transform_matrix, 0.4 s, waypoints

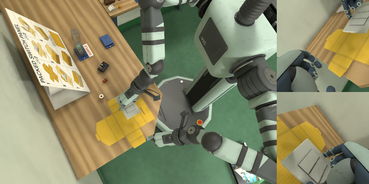R 483 70 83, -1 0 -100, 97 23 -1, 40, tips 13 7 101, 13 82 106, 5 37 53, -9 36 47. L 407 251 99, 4 -17 -98, -99 9 -6, 28, tips 13 -11 91, 13 -68 92, 5 -37 63, -8 -34 56. Base. Camera 568 332 947, -16 -33 -93, -95 31 5
right matrix: -0.232 0.973 -0.009 0.483 0.973 0.232 -0.002 0.070 0.000 -0.010 -1.000 0.083; gripper: 0.040; thumb: 0.013 0.007 0.101; index: 0.013 0.082 0.106; middle: 0.005 0.037 0.053; ring: -0.009 0.036 0.047
left matrix: -0.096 -0.994 0.042 0.407 -0.982 0.087 -0.169 0.251 0.164 -0.058 -0.985 0.099; gripper: 0.028; thumb: 0.013 -0.011 0.091; index: 0.013 -0.068 0.092; middle: 0.005 -0.037 0.063; ring: -0.008 -0.034 0.056
base: 0.000 0.000 0.000

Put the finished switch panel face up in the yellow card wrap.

right matrix: -0.238 0.971 0.000 0.500 0.971 0.238 0.002 0.122 0.002 0.000 -1.000 0.061; gripper: 0.025; thumb: 0.013 0.015 0.099; index: 0.013 0.067 0.108; middle: 0.005 0.038 0.053; ring: -0.009 0.036 0.048
left matrix: -0.096 -0.994 0.042 0.407 -0.982 0.088 -0.170 0.251 0.165 -0.058 -0.985 0.099; index: 0.013 -0.068 0.091; middle: 0.005 -0.037 0.062; ring: -0.008 -0.034 0.055
